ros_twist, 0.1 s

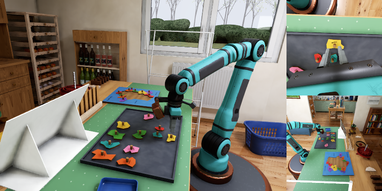R 341 250 70, 0 0 -100, -19 98 -1, 24. Camera 349 1089 527, 16 -93 -33, -98 -18 4

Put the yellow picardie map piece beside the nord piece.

twist: {linear: {x: -0.001, y: 0.001, z: -0.018}, angular: {x: 0.00, y: 0.00, z: 0.00}}
gripper: {position: 0.024}
